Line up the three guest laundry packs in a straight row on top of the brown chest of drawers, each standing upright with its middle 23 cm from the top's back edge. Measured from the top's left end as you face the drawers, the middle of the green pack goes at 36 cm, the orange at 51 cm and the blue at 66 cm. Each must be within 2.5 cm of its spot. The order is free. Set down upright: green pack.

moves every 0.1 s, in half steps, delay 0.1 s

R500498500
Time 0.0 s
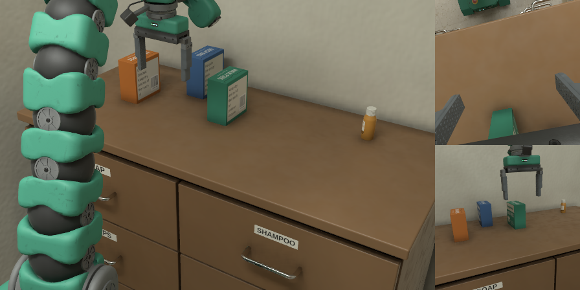C529 R471616536500600499414500552110e456540478

R502500516503500497500
R508500542509500495500
R514502571516500492500
R520504593525500487494
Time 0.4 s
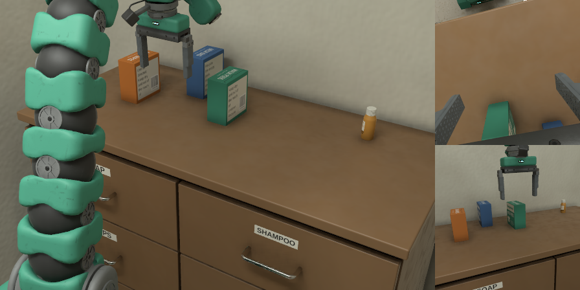C529 R472616545503600505414500551110e456542483

R519504599531500483500
R520502597533500479492
R521502595534500480500
R520502593534500480493
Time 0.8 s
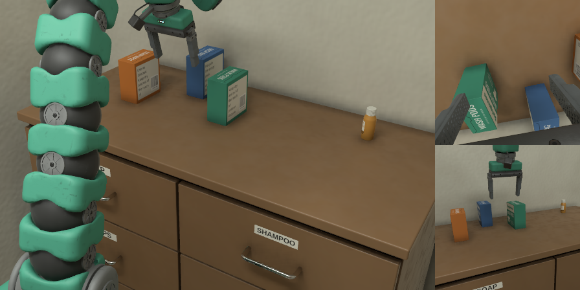C529 R477618566517595527414500551096e452546489

R522500594534502480500
R519498599536500480500
R520498597534500482500
R520498593528500484500
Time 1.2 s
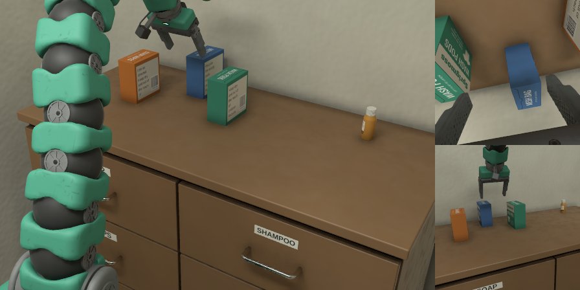C529 R481619587529583548415500552089e448553497

R515500578520500489500
R511502557
R507498531505500498500
hold
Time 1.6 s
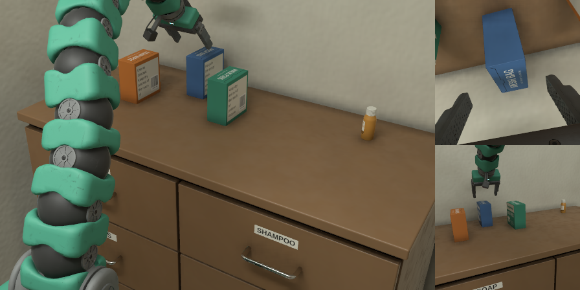C529 R484619600533577554415500552089e450559505

hold
hold
R500498500
hold
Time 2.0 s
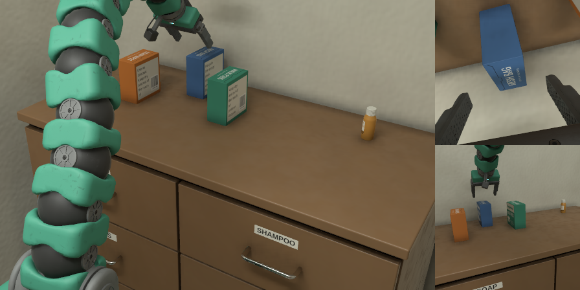C529 R484619601533577555415500552089e449560505

hold
R499494497
hold
hold
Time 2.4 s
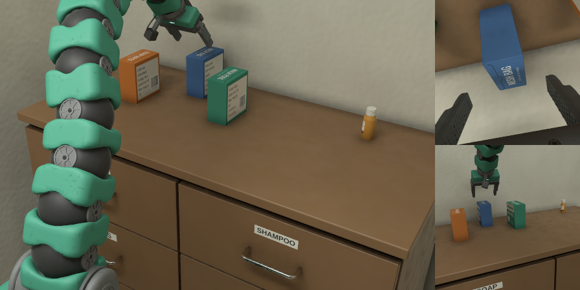C529 R484619600533577555415500552089e449559505

hold
R506520511
R513544525
R521564537500498500500
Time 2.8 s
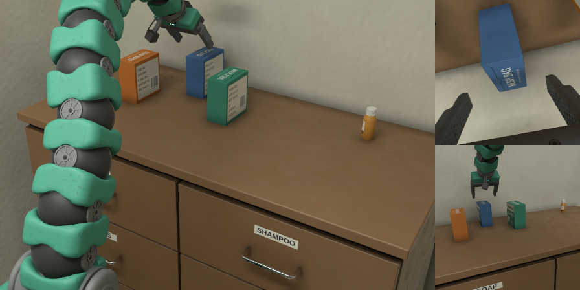C529 R485624603533577555415500552089e451563508

R522566540
R520560536
R516554530502500501484
R513536521
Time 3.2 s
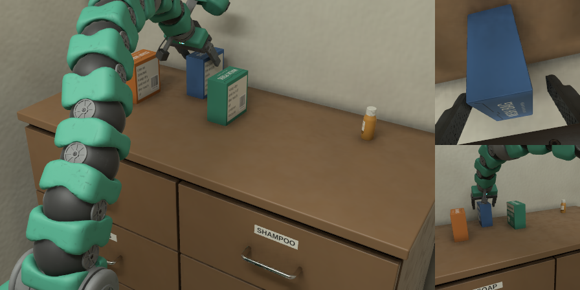C529 R490638611533577555414500551089e456573517

R510522513
R506510507
hold
hold
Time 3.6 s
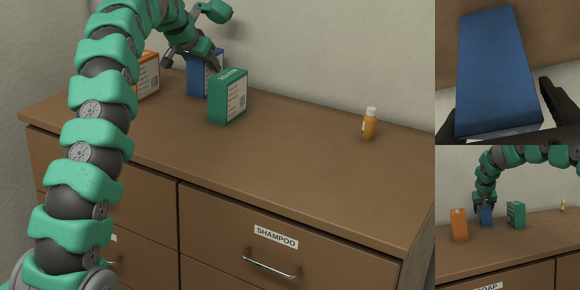C529 R491642613533577555414500551073e457576519

R498494499500500500479
R498496499
hold
hold
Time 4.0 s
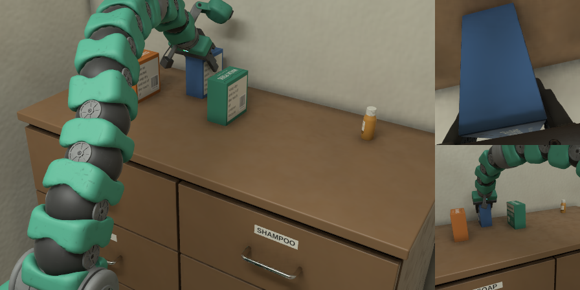C529 R491641613533577555414500551055e457576519

R498496499500500500497
hold
hold
R501498498
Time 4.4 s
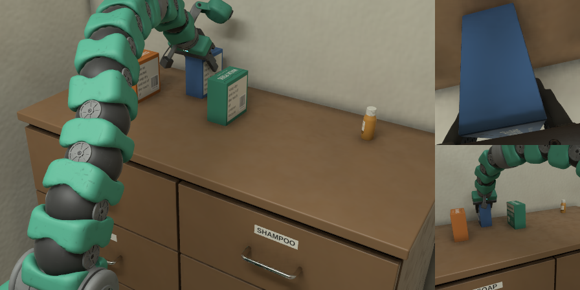C529 R491641613533577555414500551055e457576519

hold
hold
R492490477
R482480454
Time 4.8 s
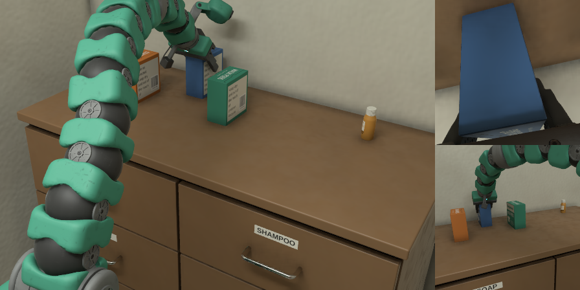C529 R491641612533577555414500551055e456575517

R472472432
R467472419
R464480405
R461482401
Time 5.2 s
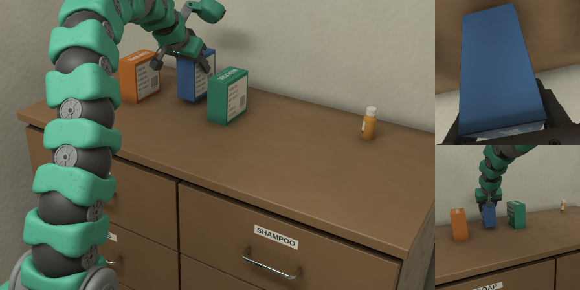C529 R484636595533576556414500551055e447563503

R462490400
R462494400
R462498400
R462496400
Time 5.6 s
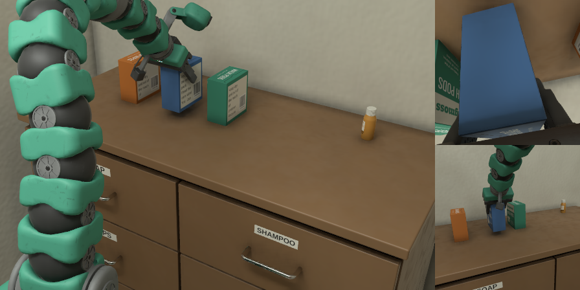C529 R476635574533576556414500551055e437556486

R469500396497500501500
R483500395
R512498403
R542498409
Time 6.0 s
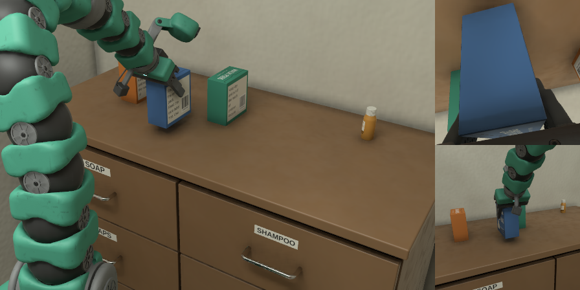C529 R474635552533576556414499551055e434551467

R568498424
R582498439
R593498443
R596498447
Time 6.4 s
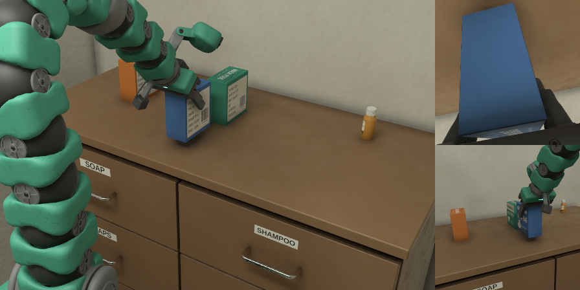C529 R490635537532577556414499551055e448548456

R600498462
R605498477
R607496499
R604496515
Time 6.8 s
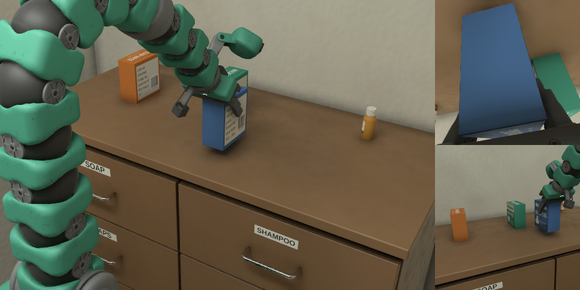C529 R512635532532577556414499551055e468548452

R603498528
R602496536
R593496537
R582496532
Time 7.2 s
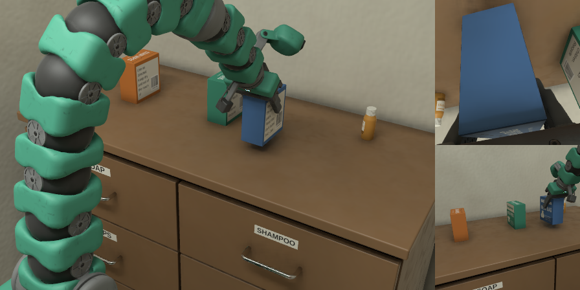C529 R533635539531577555414499551055e487552458

R562496523502502496500
R542496518
R522498509
hold
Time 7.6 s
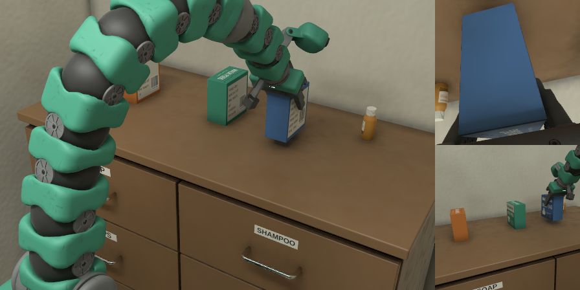C529 R543635543532577555414499551055e494555461

hold
hold
R499512502
R499526502
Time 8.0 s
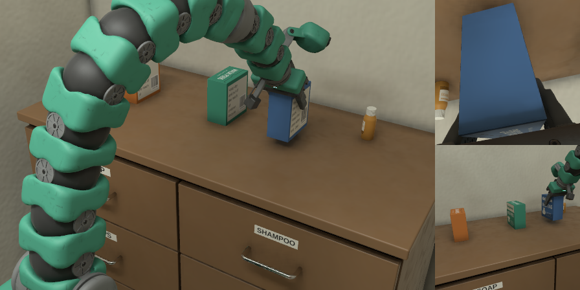C529 R543636543533577555414500551055e494555462

R501528503
R500520500
hold
hold
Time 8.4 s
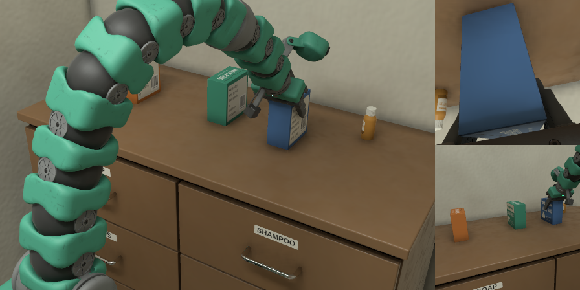C529 R543641544533576555414500551055e495558463

R498500499
R498500499
R498500499500500500535
hold
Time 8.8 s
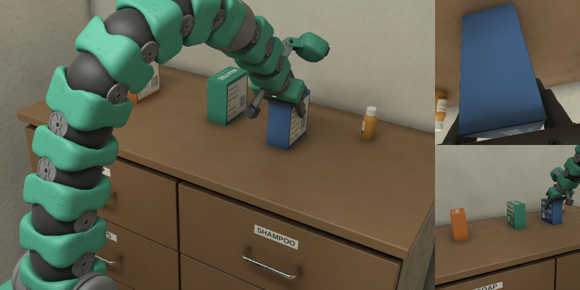C529 R543641544533576555414500551055e495557463

hold
hold
hold
hold
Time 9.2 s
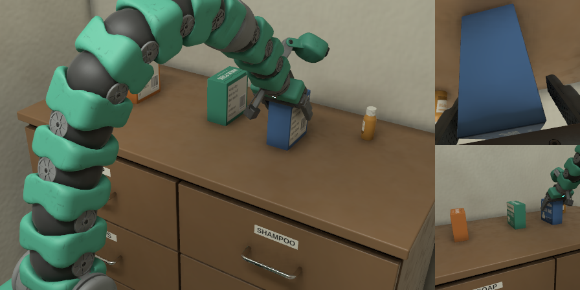C529 R543641544533576555414500551090e495558463

hold
hold
R499474497
R498450499
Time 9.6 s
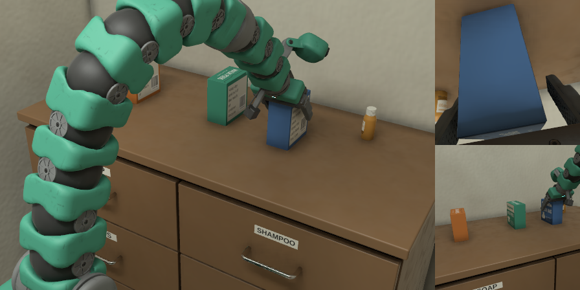C529 R543640544533577555414500551090e494557463

R488428504
R478416512498500499500
R453428524495500502500
R429452535494500504500
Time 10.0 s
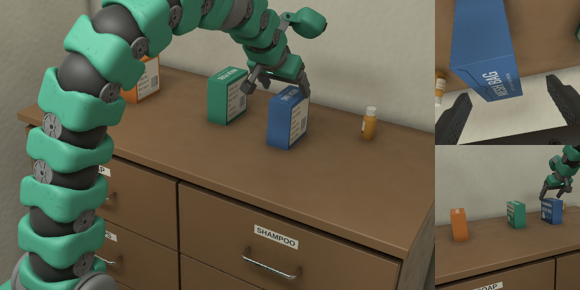C529 R538625546532578554414500551090e487550462

R418478542491500505500e450486538
R415492543491500507500e454492544
R412500544488500508500
R411502543489498506500
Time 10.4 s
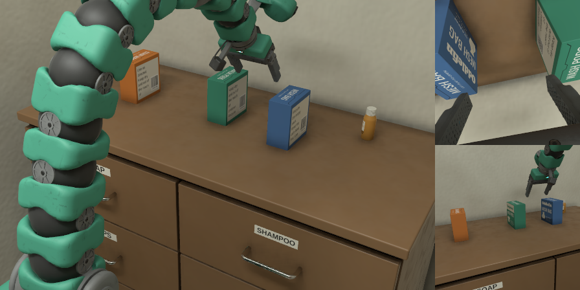C529 R519622556529583548414500552090e476547472

R419502538491498507500
R432498534493500506500
R448500526
R463500517
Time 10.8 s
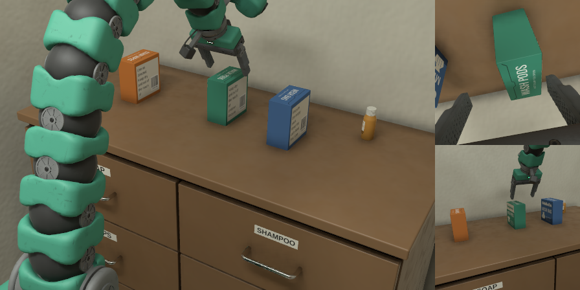C529 R504623564526586543414500551090e466547480

R482498506499498502500
R495498502
hold
hold
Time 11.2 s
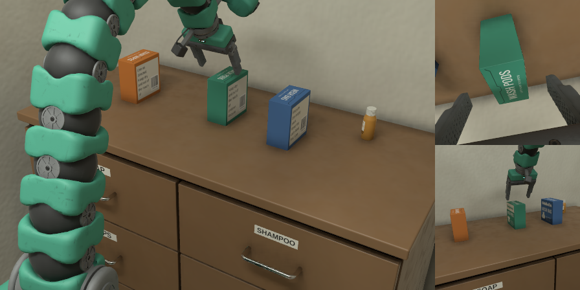C529 R502623565525587543414500551090e465547481

R505516509
R511538520
R516554528501502498500
R518554529
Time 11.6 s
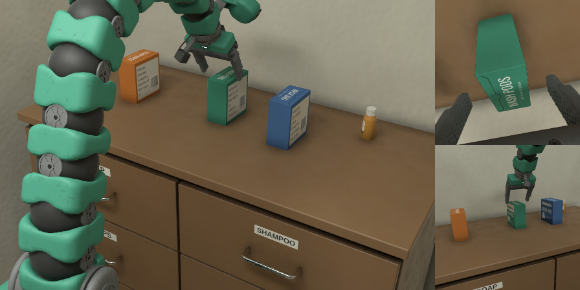C529 R504632569526587543414500551090e467552486

R516552524
R515546521502500501484
R509530515
R505518509
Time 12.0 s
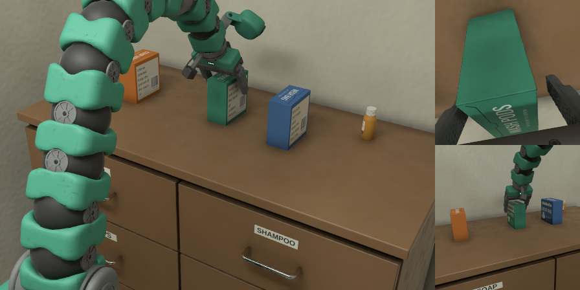C529 R507640573526587543414500551074e470558493

R503508503
R500502500
R499498497500500500479
hold
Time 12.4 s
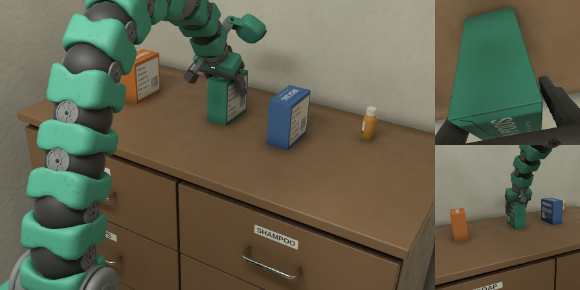C529 R507642574526586543414500551055e471559494

hold
hold
R483480504
R463466511
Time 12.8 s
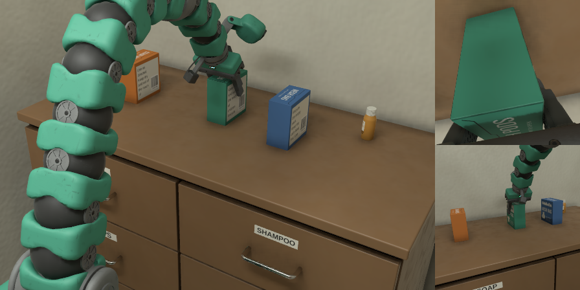C529 R506641574526586543414500551055e470558494

R436466519
R416474526
R408484529
R414490525
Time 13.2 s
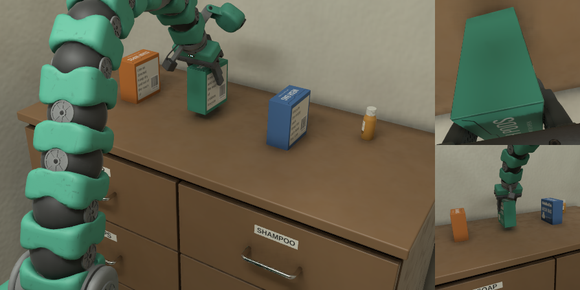C529 R488636580526586543414500552055e457556496

R431496519
R452498512
R476498505
hold
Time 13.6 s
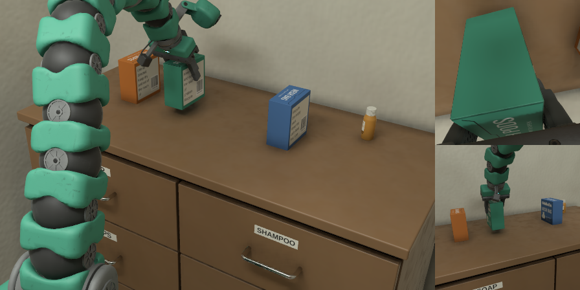C529 R479636583526586543414500552055e449557498

hold
hold
R500514500
R500530500
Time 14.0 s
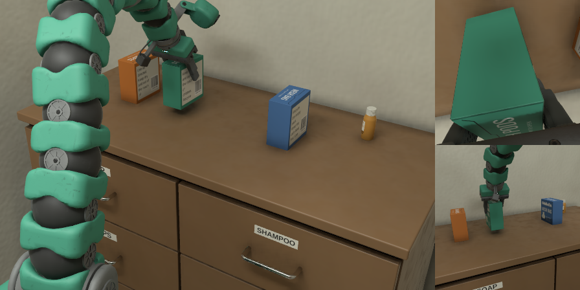C529 R479637583526586543414500551055e449558499

R500530500
R499518497
R499506497
R500500500
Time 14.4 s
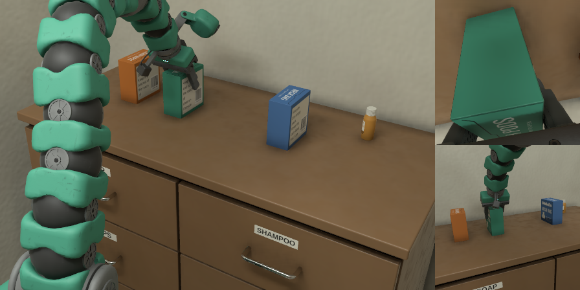C529 R479642583526586543414500551055e449560500

hold
hold
R500498500500500500535
hold
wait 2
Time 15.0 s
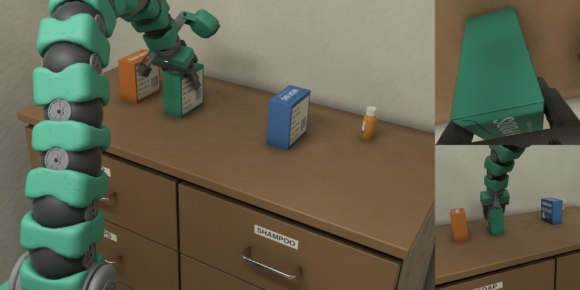C529 R479642583526587543414500551090e449560500

hold
hold
R498474499
R496446498
R484422502
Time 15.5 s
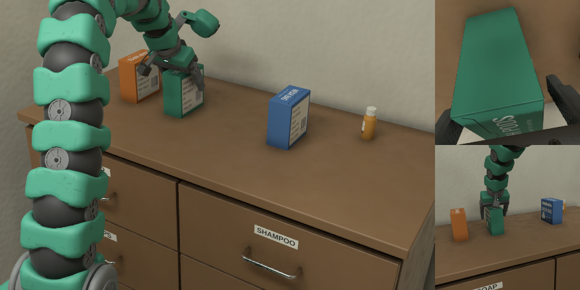C529 R479639583526586543414500551090e449558499

R469416507
R441434517
R418456525
R403482529
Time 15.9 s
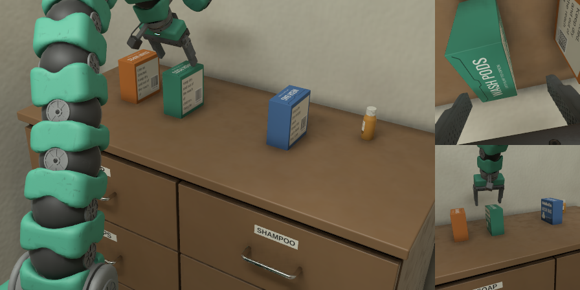C529 R470624585526586543414500551090e442554498

R403492531
R409502527
R418498525
R438498518
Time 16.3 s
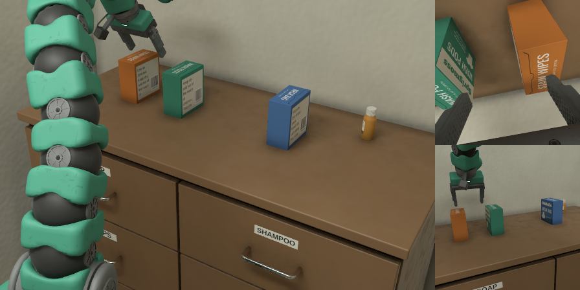C529 R450622592526586543414501552090e430558504

R456500512
R478498506
R493498501
hold
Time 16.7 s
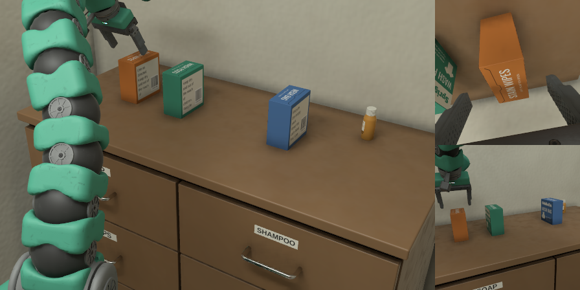C529 R442623594526586543414501551090e427560505

hold
R505518509
R512538518
R516554528499500502500
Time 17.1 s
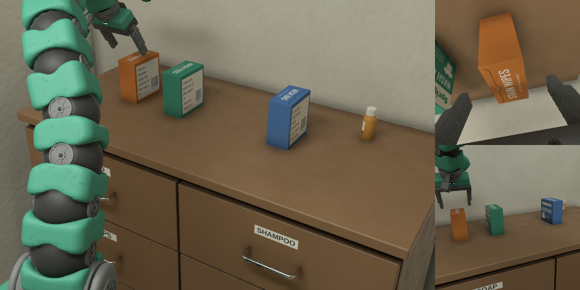C529 R442626596526587543414500551090e428562508

R519556527
R515552526
R512544522502500501483
R511530515
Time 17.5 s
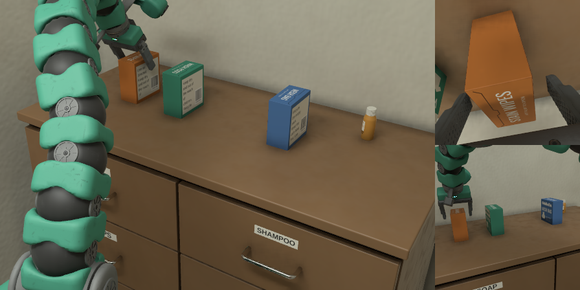C529 R446638602525587542414500551090e431569514

R507518509
R503508503
hold
hold
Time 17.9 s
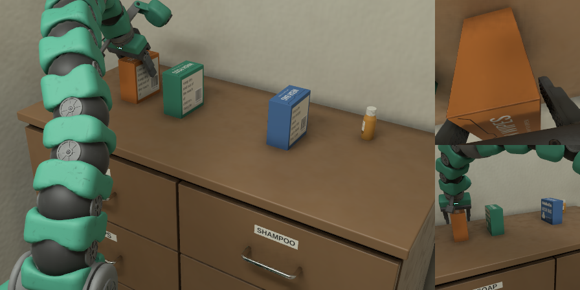C529 R448642604525587543414499552073e432571516

R498496499501500498480
hold
R500496500500500500496
hold
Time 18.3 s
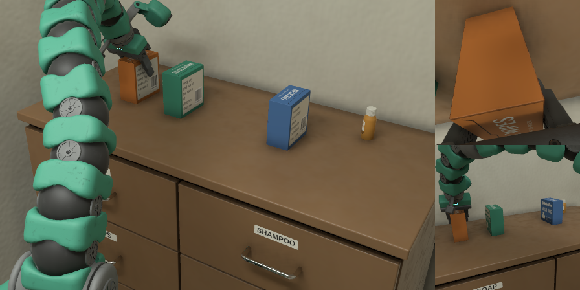C529 R447642604526587543414500552055e432571516

hold
hold
R490486478
R480474455
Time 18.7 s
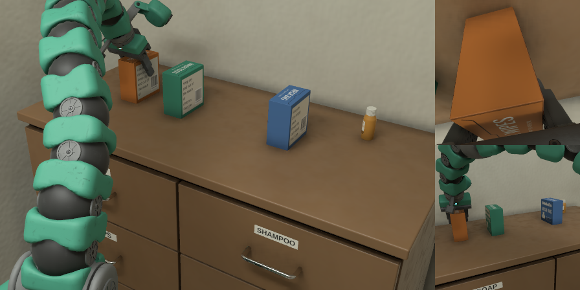C529 R448642604525587543414500552055e431570514

R469466429
R463474413
R459480401
R459490394
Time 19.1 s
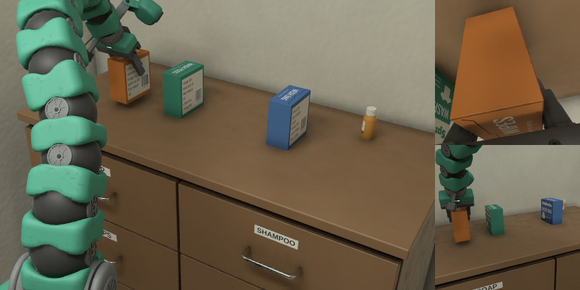C529 R441636588525586544414499552055e422560498

R478498391
R506498392
R542498405
R572502420496500500500e552472443
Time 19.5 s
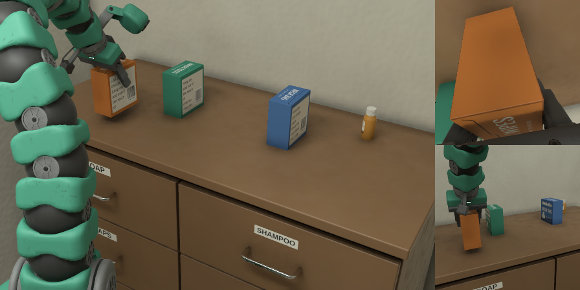C529 R439635565525586544414499552055e419553479

R589500433
R593500439
R596498440499500497500
R601498445
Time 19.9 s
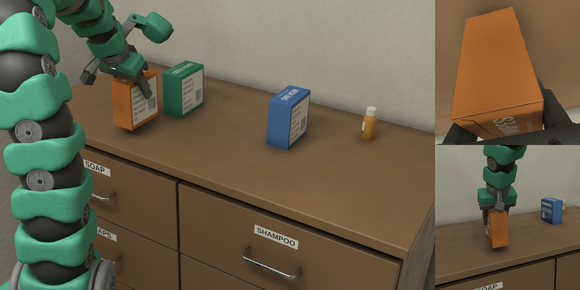C529 R458636551524587543414499551055e434548469

R603498450
R605498461
R606496494
R607498525
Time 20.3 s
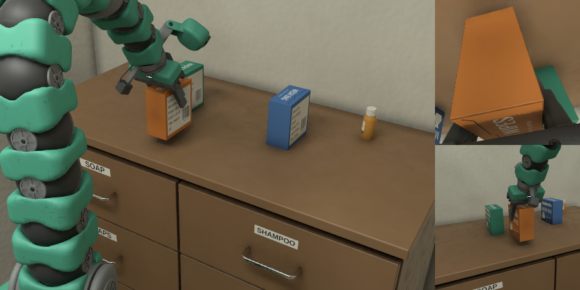C529 R480636541524587543414499551055e451546464

R601498553
R590498565
R579498570
R573498563
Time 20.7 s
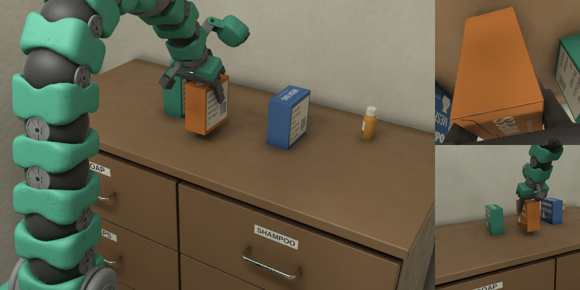C529 R500636553524587543414499551055e467550476

R558496548
R540498534
R521500517
hold
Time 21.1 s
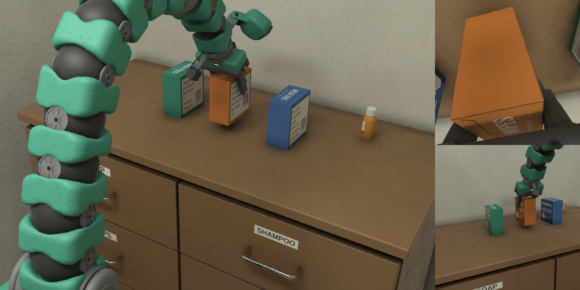C529 R511636563524587543414499551055e474553483

hold
hold
R503514499
R501528498
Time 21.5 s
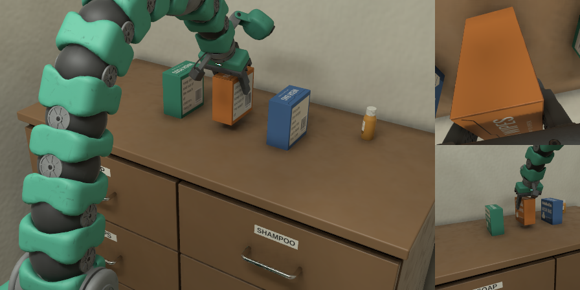C529 R511636563525587543414499551055e474554483

R500528500498502499500
R500520500
R500510500500500500500
hold
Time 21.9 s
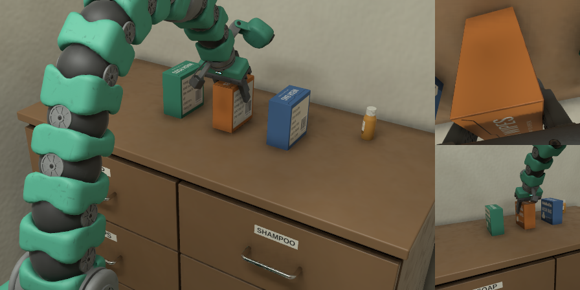C529 R512642563526587543414500552055e474556485

hold
hold
R500498500500500500535
hold
